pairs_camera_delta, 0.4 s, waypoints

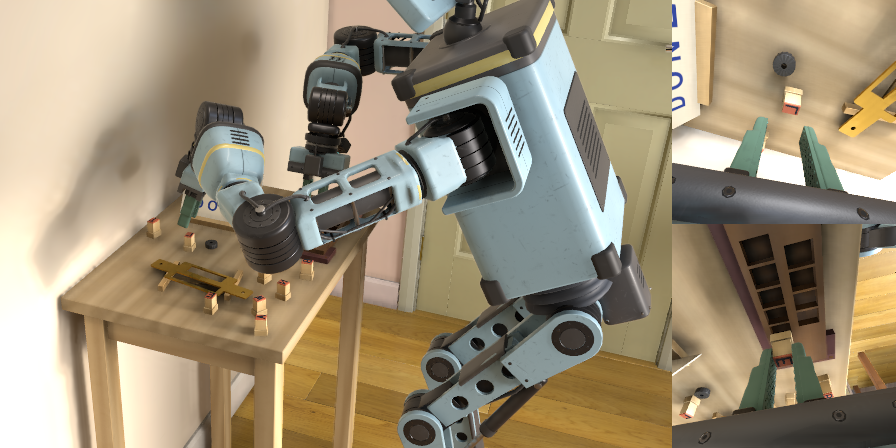R -48 -24 1764, -15 97 17, 95 19 -26, 18. L -281 -16 1707, -35 79 50, -21 46 -86, 34. Base. Camera 863, 5 -88 -46

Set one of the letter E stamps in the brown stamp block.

R: position x=-1 y=+6 z=+5 rotation rx=+0.0 ry=+0.4 rz=+0.3 grip=-6 | L: position x=+0 y=+0 z=+0 | base forward=+0 left=+0 turn_left=+0.0
